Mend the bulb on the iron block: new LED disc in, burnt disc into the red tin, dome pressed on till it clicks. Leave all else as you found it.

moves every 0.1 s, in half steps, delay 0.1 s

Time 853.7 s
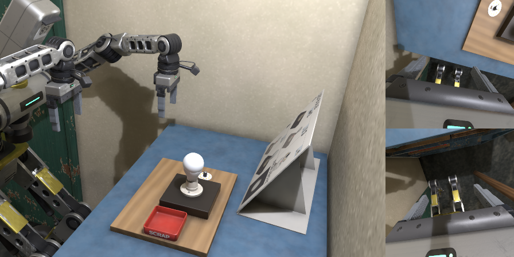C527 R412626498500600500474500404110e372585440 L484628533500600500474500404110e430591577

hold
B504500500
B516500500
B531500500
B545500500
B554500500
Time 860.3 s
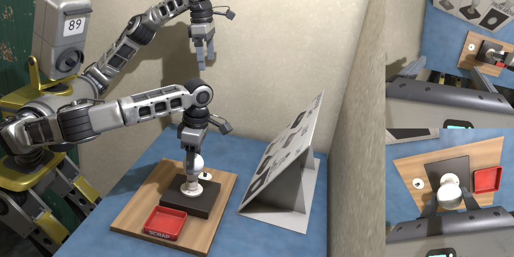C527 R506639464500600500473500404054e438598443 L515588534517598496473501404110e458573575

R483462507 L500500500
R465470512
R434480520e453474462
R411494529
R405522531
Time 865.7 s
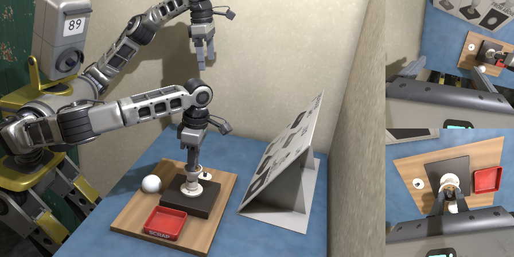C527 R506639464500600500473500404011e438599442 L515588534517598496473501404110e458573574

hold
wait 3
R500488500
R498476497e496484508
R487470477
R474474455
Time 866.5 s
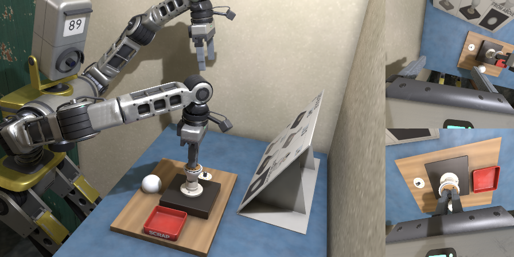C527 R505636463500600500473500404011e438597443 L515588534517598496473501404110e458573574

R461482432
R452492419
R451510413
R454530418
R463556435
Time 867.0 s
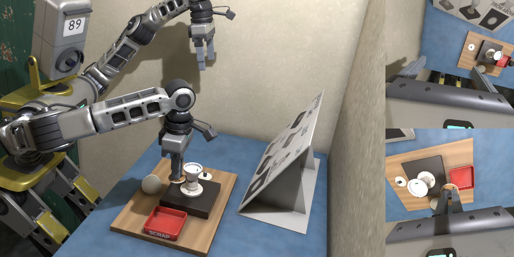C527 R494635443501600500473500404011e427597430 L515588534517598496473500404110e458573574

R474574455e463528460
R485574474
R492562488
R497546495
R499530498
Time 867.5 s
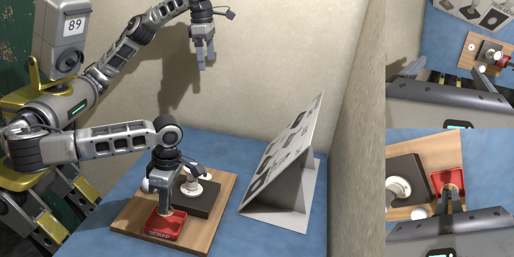C527 R489653434500600500473500404011e418605420 L515588534517599496473501404110e458573574

R500516500
hold
hold
hold
R500514500
R500528500
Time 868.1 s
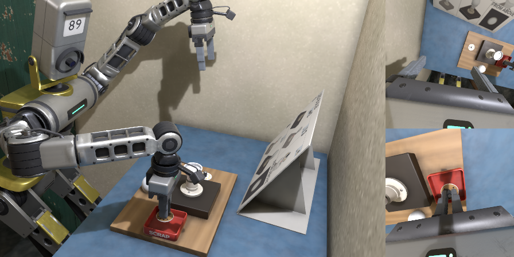C527 R489656434500600500473500404011e418607419 L515588534517598496473501404110e458573574

R500532500
R500528500
R500524500
R500518500
R500510500
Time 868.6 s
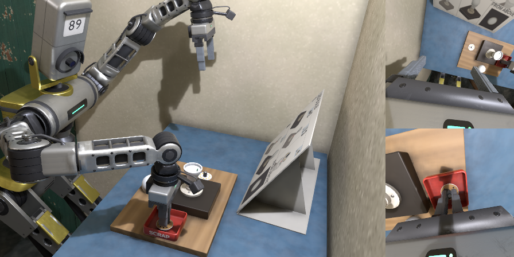C527 R489663434500600500473500404011e418610418 L515588534517598496473501404110e458573574

hold
hold
R500500500500500500516
hold
hold
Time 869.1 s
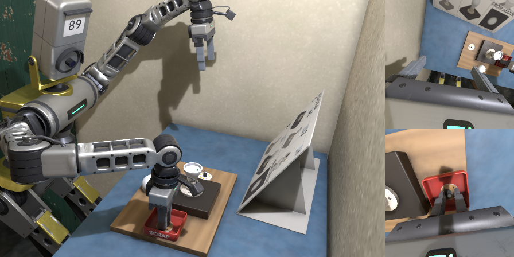C527 R489664434500600500473500404027e418610418 L515588534517598496473501404110e458573574

R500500500
R500490500500500500514
R500470500
R502444503
R506420508e504466517
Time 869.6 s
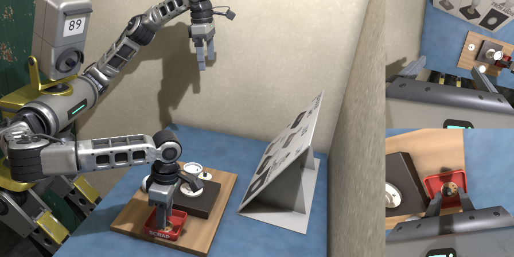C527 R489657434500600500473500404041e418608419 L515588534517598496473501404110e458573574

R510408522e514456527
R518410541e526456538
R530428562
R541454581
R546476592
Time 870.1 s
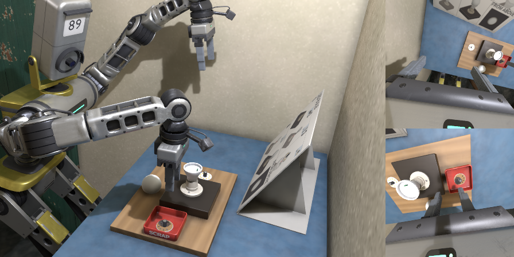C527 R494638445500600500473500404041e424599427 L515588534517598496473501404110e458573574

R546492597
R546500597
R546502597
R547504598
R547508598
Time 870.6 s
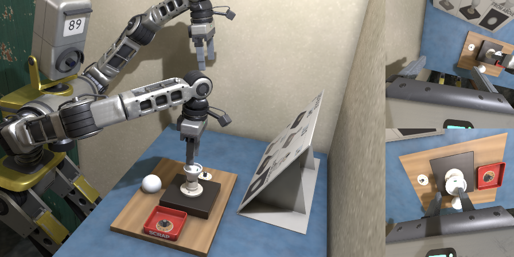C527 R508636474500600500473500404041e442597450 L515588534517598496473501404110e458573574

R542524590
R538548578
R529564557e524528546
R516568535
R507556514
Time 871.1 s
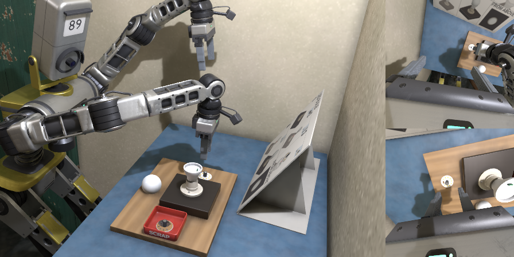C527 R516649493500600500473500404041e450604466 L515588534517598496473501404110e458573574

R503542505
R501524502
hold
hold
hold
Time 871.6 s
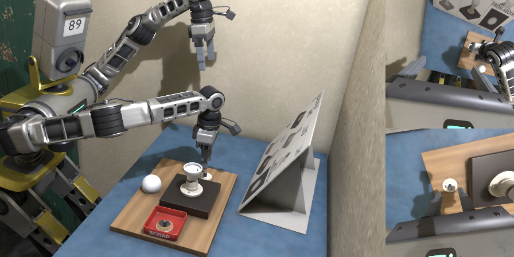C527 R517655494500600500473500404041e451606465 L515588534517598496473501404110e458573574

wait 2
R500514500500500500486
R502530499
R501538497
R499536498
R500530500
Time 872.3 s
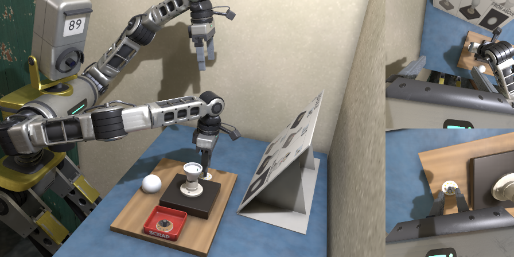C527 R517661493500600500473500404027e451609463 L515588534517598496473501404110e458573574

R501522502
R500512500
hold
hold
hold
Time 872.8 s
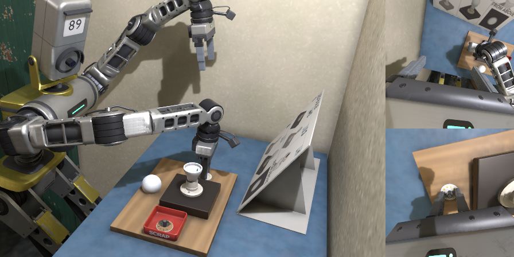C527 R517665493500600500473500404027e452611462 L515588534517598496473501404110e458573574

R500500500500500500474
hold
hold
hold
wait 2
R500480500500502500500
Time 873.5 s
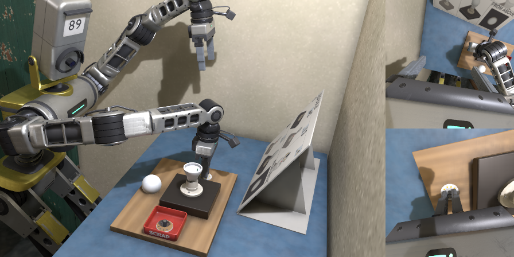C527 R517665493500600500473500404011e452611462 L515588534517598496473501404110e458573574

R500460500500506500500
R500450500500516500500
R500452500500528500500
R499456498500534500500
R498458497500536500500
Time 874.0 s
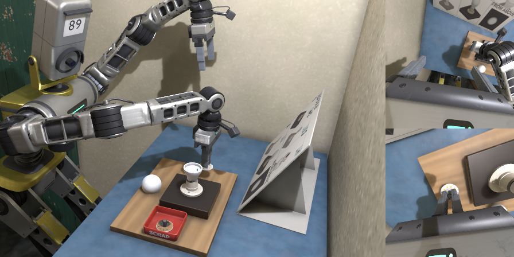C527 R517653493500600500456500410011e451606465 L515588534517598496473501404110e458573574

R498460494500536500500
R497462492500536500500
R497462492500536500500
R496462491500536500500
R495462489500536500500
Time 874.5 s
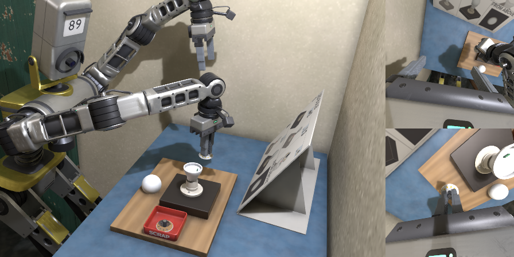C527 R516642491500600500428500431011e449601467 L515588534517598496473501404110e458573574

R494464485500536500500
R495466482500538500500
R493468478500538500500
R490472475500536500500
R487476470500536500500
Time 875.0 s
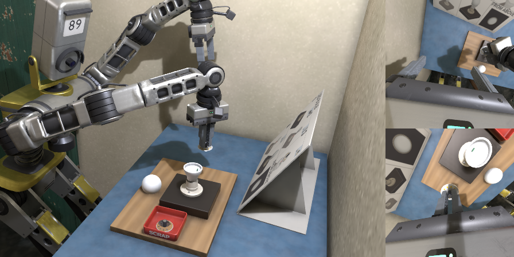C527 R515634487501600500410500457011e448598467 L515588534517598496473501404110e458573574

R488484467500536500500e484482477
R486490466500536500500
R485494464500536500500
R484498462501536502500
R486502461501536502500
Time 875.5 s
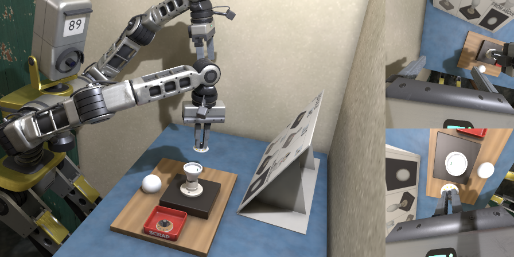C527 R510631476500600500400500493011e443593457 L515588534517598496473501404110e458573574

R487504463500536500500
R486504466500534500500
R486506466500532500500
R486512466500526500500
R489518469500518500500
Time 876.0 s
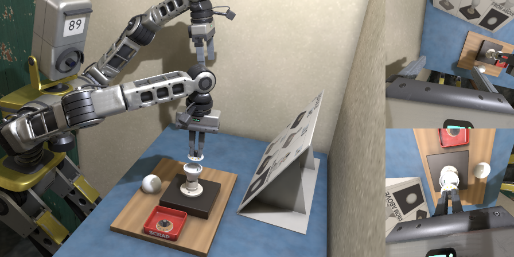C527 R507633467500600500403500524011e438593448 L515588534517599496473500404110e458573574

R493522483500510500500
R498522494
R499514498
hold
hold
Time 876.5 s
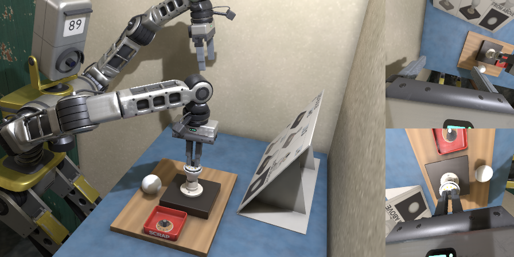C527 R506637464500600500404500528011e437594445 L515588534517598496473501404110e458573574

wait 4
R501502502498502501500
hold
R500506500
R501506497
R502508499
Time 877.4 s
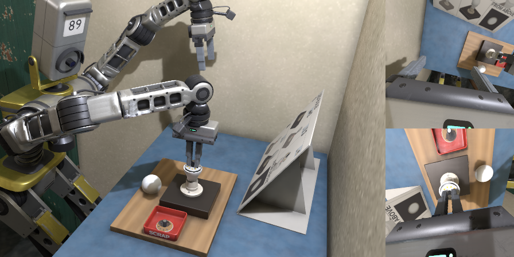C527 R506638464500600499404500529011e437594445 L515588534517598496473501404110e458573574

R500510500
R498510501
R500508500
hold
R500502500
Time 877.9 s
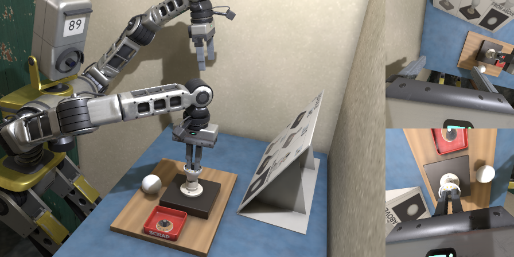C527 R506639464500600500404500529011e437595445 L515588534517598496473501404110e458573574

hold
hold
R500502500500500500515
hold
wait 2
R500490500500500500540
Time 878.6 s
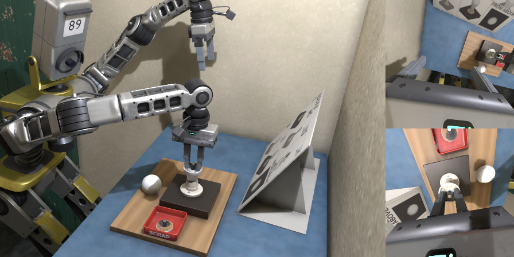C527 R506640464500600500404500529023e437595444 L515588534517598496473501404110e458573574

R498474501500500500540
R486460505499508498540
R465472512498520501538e473470492
R452484515500530500500
R452492515500534500500
